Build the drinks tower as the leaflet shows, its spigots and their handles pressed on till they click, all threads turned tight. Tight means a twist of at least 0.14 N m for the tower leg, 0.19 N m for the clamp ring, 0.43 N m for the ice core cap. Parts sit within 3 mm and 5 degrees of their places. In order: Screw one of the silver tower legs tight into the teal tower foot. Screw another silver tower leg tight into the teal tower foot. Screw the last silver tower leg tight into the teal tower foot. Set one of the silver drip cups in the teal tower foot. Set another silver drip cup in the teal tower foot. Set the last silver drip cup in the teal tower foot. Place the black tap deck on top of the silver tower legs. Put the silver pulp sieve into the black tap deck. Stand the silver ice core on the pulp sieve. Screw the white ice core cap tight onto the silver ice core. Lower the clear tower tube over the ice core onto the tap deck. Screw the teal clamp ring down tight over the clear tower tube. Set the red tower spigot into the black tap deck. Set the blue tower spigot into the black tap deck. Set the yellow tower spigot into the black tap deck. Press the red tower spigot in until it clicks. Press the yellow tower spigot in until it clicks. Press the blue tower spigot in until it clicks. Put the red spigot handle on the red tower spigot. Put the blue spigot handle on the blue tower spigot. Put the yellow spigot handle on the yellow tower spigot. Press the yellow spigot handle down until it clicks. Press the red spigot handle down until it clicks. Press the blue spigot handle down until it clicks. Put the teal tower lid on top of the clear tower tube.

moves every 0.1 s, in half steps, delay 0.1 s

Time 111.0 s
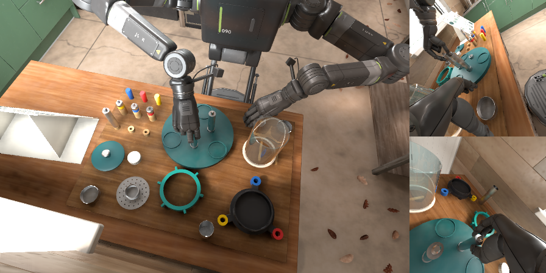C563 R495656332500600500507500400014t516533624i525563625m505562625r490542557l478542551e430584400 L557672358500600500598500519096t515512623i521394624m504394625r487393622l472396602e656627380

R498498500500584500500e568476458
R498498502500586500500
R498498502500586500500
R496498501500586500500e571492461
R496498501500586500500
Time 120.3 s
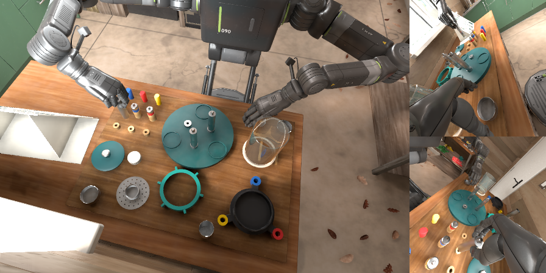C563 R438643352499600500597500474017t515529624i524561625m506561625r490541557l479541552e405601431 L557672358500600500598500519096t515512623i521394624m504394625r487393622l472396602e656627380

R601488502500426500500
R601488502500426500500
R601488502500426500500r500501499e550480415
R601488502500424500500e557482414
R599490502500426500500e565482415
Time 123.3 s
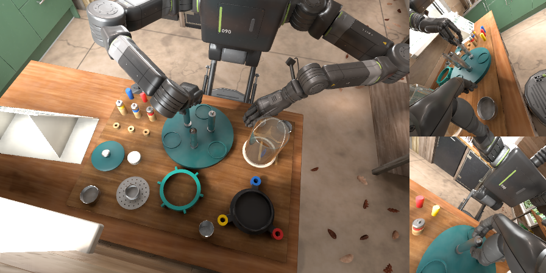C563 R489653353501600501532498595017t515529624i524561625m506561625r490542556l478542551e437601387 L557672358500600500598500519096t515512623i521394624m504394625r487393622l472396602e656627380

R500510502
R500508502
R500504502
hold
Rt503513497r500501500
hold
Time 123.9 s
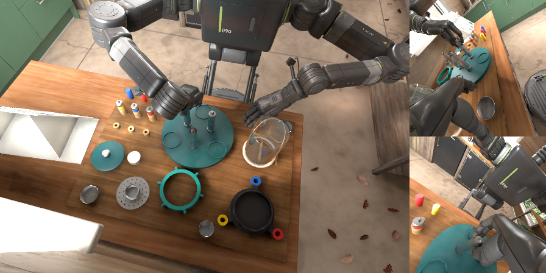C563 R489655353501600501533499595016t514529624i524560625m506561625r490543556l478542551e437601387 L557672358500600500598500519096t515512623i521394624m504394625r487393622l472396602e656627380

hold
R496502501500522502500t503520494i498490496m499490495
R496500501497548504500t504524491i497488495m499487494
R494500501498582502500t504526491i497486495m499486494e446496546
R494498501498606502500m500486494
R494498501500622500500e427488577
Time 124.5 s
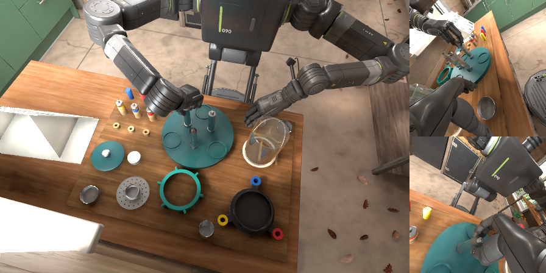C563 R489655353500600500557500582015t514530624i523561625m505560625r490543556l478542551e432601391 L557672358500600500598500519096t515512623i521394624m504394625r487393622l472396602e656627380

R494500501500626500500
R493500503500624500500e434478591
R493500503498624500500
R493500503498616500500e465458579
R493500503498604500500
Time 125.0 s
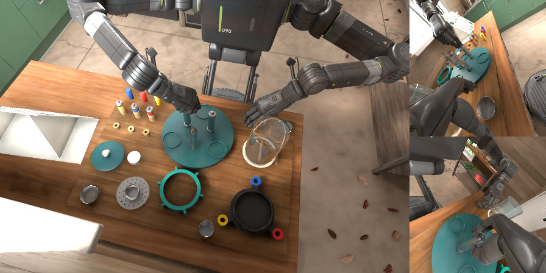C563 R489655353499600500600501496015t514531624i524561625m506561626r490543556l478542551e416597409 L557672358500600500598500519096t515512623i521394624m504394625r487393622l472396602e656627380

R495500503500590500500e502428547
R495500503500578498500
R495500505500570500500e531414523
R495500505500566500500e532428513
R495500505500566502500e526454502
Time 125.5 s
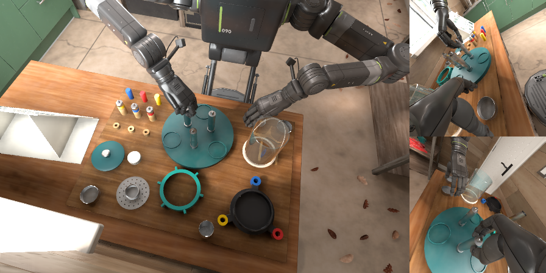C563 R489654353501600500572500430015t515531624i524561625m506561626r490543556l478542551e417582420 L557672358500600500598500519096t515512623i521394624m504394625r487393622l472396602e656627380

R495502505502570502500e510490491
R495502505500574502500e502518478
R495500505500578500500e502532464
R495500505500594500500
R497500504500612500500
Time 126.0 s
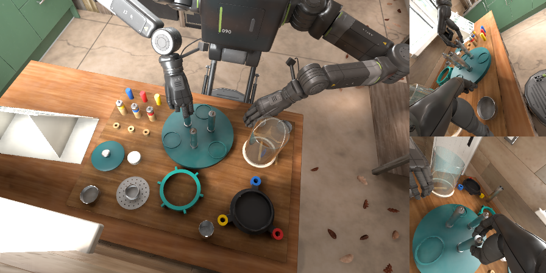C563 R489654353500600500522500403015t515531624i524562625m506561626r490543556l478542551e420579417 L557672358500600500598500519096t515512623i521394624m504394625r487393622l472396602e656627380

R497500504500622502500t502524491i497484493
R497500504500624502500
R497500504500624502500e604474422
R497500504500624502500
R497500504500624502500e597488443
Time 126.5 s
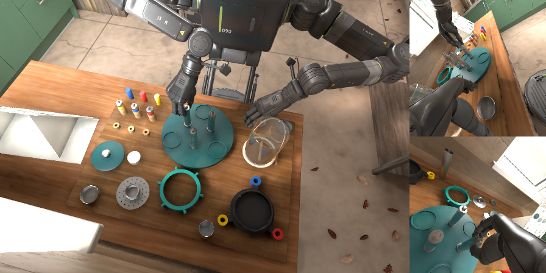C563 R489655353501600500440500420015t516530624i524561625m506560625r490543556l478542551e439574399 L557672358500600500598500519096t515512623i521394624m504394625r487393622l472396602e656627380

R500498502500616500500i498486495e578496456
R500498502500578500500
hold
hold
hold
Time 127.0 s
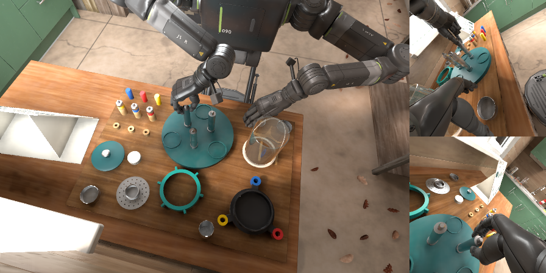C563 R489655353500600500400500494015t515530624i525560625m506560625r490543556l478542551e454573390 L557672358500600500598500519096t515512623i521394624m504394625r487393622l472396602e656627380

hold
R498500502500496500500t501513496i498493498m500493497
R498500502500494500500t500499500i500499500m500499500
R498500502500492500500i500501500m500501500
R500500502500488500500t500499500i500502500m500502500
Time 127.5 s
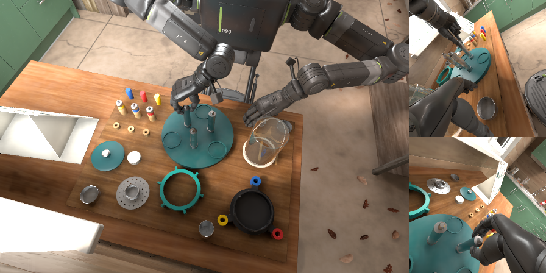C563 R489655353500600500400500491018t515528624i525561625m506560626r490543556l478542551e454573390 L557672358500600500598500519096t515512623i521394624m504394625r487393622l472396602e656627380

R500500502500472500500t500499500i500502500m500502500
R497498504498450500500t500498500i500503500m500503500
R497498504500420498500t500496500i500505500m500507500r500498503l500499503e454488535
R497498504500396498500t500497500i499505500r500497504
R497498504500384500500t501500500m500504500r500498507l500498506
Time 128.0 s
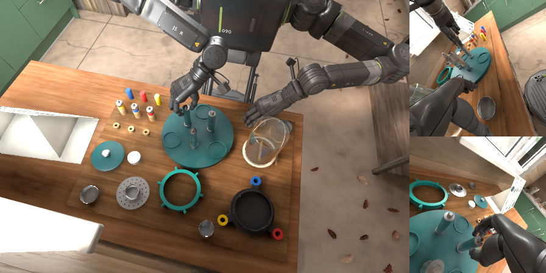C563 R489655353500600501412500452027t515525624i525566625m506567626r490542558l478541552e449572394 L557672358500600500598500519096t515512623i521394624m504394625r487393622l472396602e656627380

R497498504498380500500t500501500e400520569
R498498502500380500500t500501500r500500504l500500503
R498498502500380500500m500499500l501500502e402540581
R498498502500390498500r500500502
R498498502498400498500
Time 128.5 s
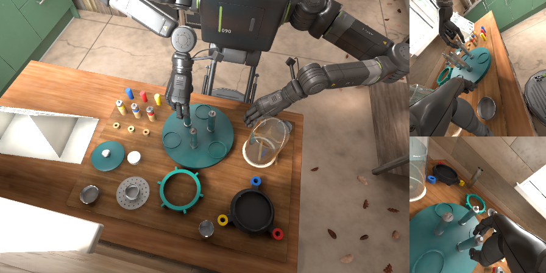C563 R489655353499600501493501400028t515525624i524568625m506568626r490540564l478540558e426577409 L557672358500600500598500519096t515512623i521394624m504394625r487393622l472396602e656627380

R498498502500410498500l500500501e455532549
R498498502500418498500
R498498500500422498500e473542518
R500496498498422500500e469568503
R498498500498420500500
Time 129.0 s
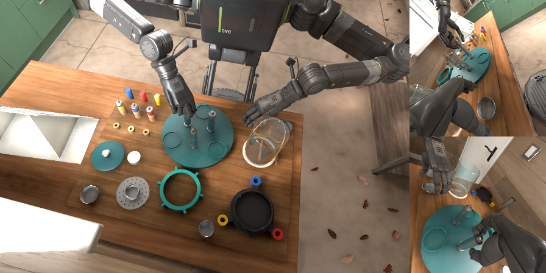C563 R488655353500600501560501420028t515525624i524568625m506568626r490540566l478539559e415586420 L557672358500600500598500519096t515512623i521394624m504394625r487393622l472396602e656627380

R498498502500420500500
R500500502500416500500
R502500500500406500500
R502498500500394500500e527538435
R500498500500384498500
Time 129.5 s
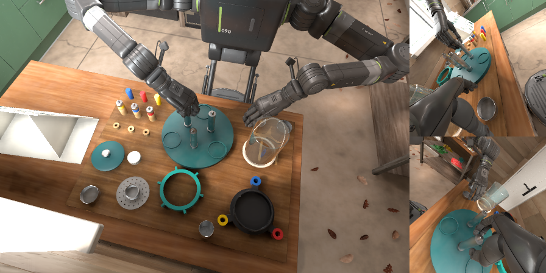C563 R488655353499600500595501469028t515525624i524568625m506568626r490540566l478539559e413600414 L557672358500600500598500519096t515512623i521394624m504394625r487393622l472396602e656627380

R502498500500380498500e554518416
R502500502500378498500
R502496502498378500500e575502415
R502496502498378500500
R502498502498382502500e578496432
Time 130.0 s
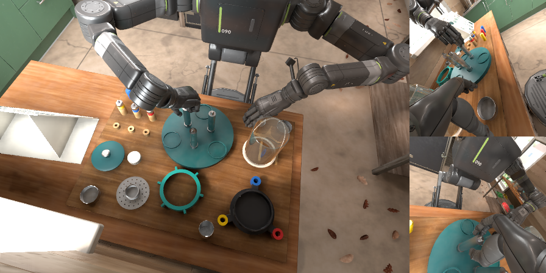C563 R488655352501600500572499570028t515525624i524568625m506568626r490540566l478539559e426605395 L557672358500600500598500519096t515512623i521394624m504394625r487393622l472396602e656627380

R500500502500418502500
hold
R496498501500492502500
hold
hold
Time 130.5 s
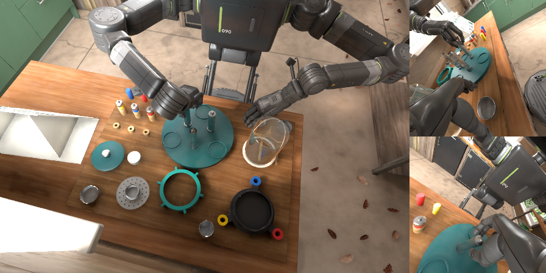C563 R489655352501600500532499595028t515525624i524568625m506568626r490540566l478539559e436605386 L557672358500600500598500519096t515512623i521394624m504394625r487393622l472396602e656627380

hold
R500498502500508502500t500502500i500498500m500497500
R500498502500522502500t500508500i500493500m500494500
R498498502500548500500t500511500i500490500
R497498504498574500500t500505500i500495500m500499499e453498539
R497498504498596500500t501503499i499498499m500496498
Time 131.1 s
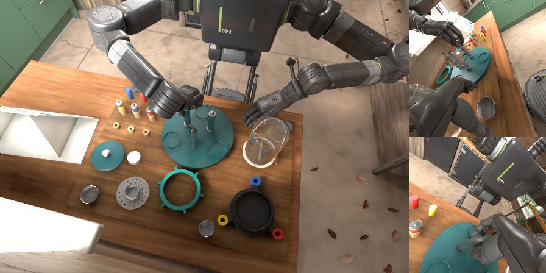C563 R489655352500600500545500589019t515530625i524563626m506565626r490540566l478539559e434605388 L557672358500600500598500519096t515512623i521394624m504394625r487393622l472396602e656627380

R498498502498610500500t502513496i498494498m499491497r500500498l500500499e429494572
R498500502500616498500t503521492i498490496m499487495r500500497l501500497
R498498502500620498500t503525490i498487496m499485494e435482587
R498498502498620500500i498487495r500500497l501501497
R498498502498616500500t503524490i497487495m500485493r500500497
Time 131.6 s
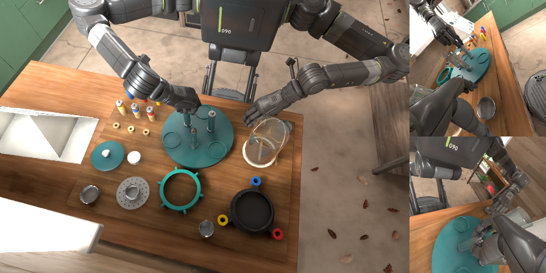C563 R488655353500600501598500520015t515533624i524562625m506564625r490540563l479539557e418604404 L557672358500600500598500519096t515512623i521394624m504394625r487393622l472396602e656627380

R500498500498604500500i497486495l500500498e477452563
R498498500498594500500m500485494r500500497l500500498
R498498500498586502500e504432535
R498498500500582500500r500501497l500501498
R498498502500578502500e513456508
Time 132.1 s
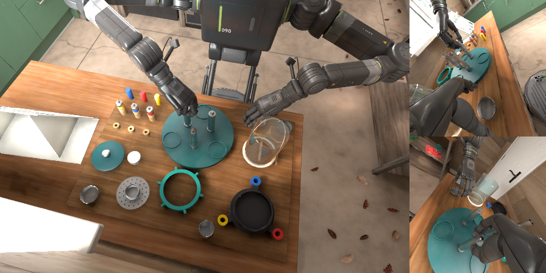C563 R489655353500600500580500440015t516533624i525562625m507564625r490540559l479540553e413593418 L557672358500600500598500519096t515512623i521394624m504394625r487393622l472396602e656627380

R498498502500580502500e507490493
R498500502500584502500r499501499l500501499e504520474
R496498499500592500500e513526456
R496498499500602500500
R496498499500610500500t501524491r500501499l500500499
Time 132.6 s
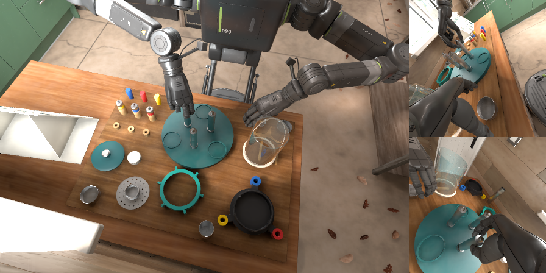C563 R489655353500600500525500403015t516533624i525562625m507563626r490542557l478542552e415590416 L557672358500600500598500519096t515512623i521394624m504394625r487393622l472396602e656627380

R496498501500616502500e581460414
R496498501500618502500
R496498501502622502500t501526490i497488496e604456420
R496498501502622502500
R495498503502620502500e593476442
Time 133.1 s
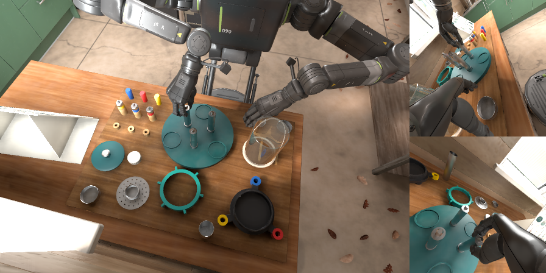C563 R489655353501600500436500423015t516531624i524561625m507562625r490543556l478542551e433584397 L557672358500600500598500519096t515512623i521394624m504394625r487393622l472396602e656627380

R495498503502620502500e590472456
R495498503502592502500e573468476
R497498504500552502500
hold
hold
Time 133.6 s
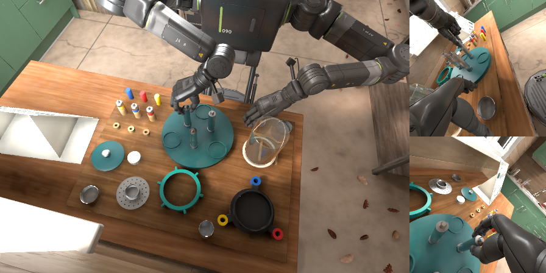C563 R489655353500600499400500492015t515531624i524561625m507562625r490543556l478542551e451578389 L557672358500600500598500519096t515512623i521394624m504394625r487393622l472396602e656627380

hold
R500498502500500500500
hold
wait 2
R497498504502492498500t501522492i498491497m499490496
R495498505502478498500t500508498i499497499m500496499
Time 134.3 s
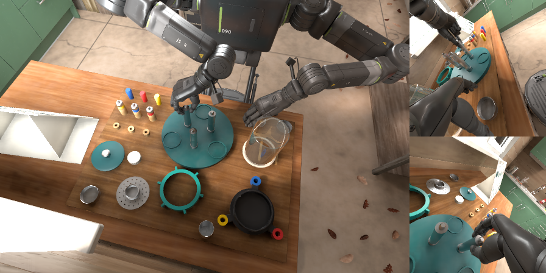C563 R489655353500600499400500494015t515532624i524561625m507562625r490543556l478542551e452577388 L557672358500600500598500519096t515512623i521394624m504394625r487393622l472396602e656627380

R495498505502452500500t500499500i500501500m500501500
R495498505500426500500t500499500i500501500
R495498505500404500500t499499500i500502500m500502500e443496541
R497498504500390500500t499499500i500502500m500503500
R497500504500384500500t499497499i500505500m500505500r500500501l500500501e412512565
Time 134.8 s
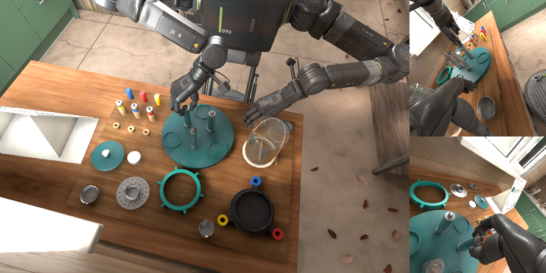C563 R489655353500600500413500451020t516528625i524563625m507564626r490543556l478542551e444577393 L557672358500600500598500519096t515512623i521394624m504394625r487393622l472396602e656627380

R497498504500380500500t499497499r500500503l500499504
R497498504500380500500r500499504l500499503e401536583
R499498504500382500500t499499500r500498506l501498505
R499500504500390498500r500499504l500500503e428536577
R500500502500400498500t500501500r500501503l500500503e449526563
